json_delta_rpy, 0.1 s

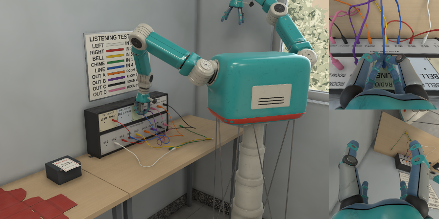R 479 -91 1448, 14 10 -98, -17 98 7, 126, tips 0 -73 123, 72 0 123, 0 72 123, -72 0 123. L 359 493 956, 16 10 -98, -97 19 -14, 5, tips 0 5 121, 8 0 121, 0 -13 123, -11 0 123. Base. Camera -1316 776 1485, 93 -23 -29, -24 -97 -1

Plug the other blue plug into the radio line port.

{"left": {"grip": 0.00, "thumb": {"thumb_x": 0.0, "thumb_y": -2.8, "thumb_z": -1.9}, "index": {"index_x": -2.9, "index_y": 0.0, "index_z": -3.9}, "middle": {"middle_x": 0.0, "middle_y": 3.2, "middle_z": -4.1}, "ring": {"ring_x": 3.1, "ring_y": 0.0, "ring_z": -4.1}}}
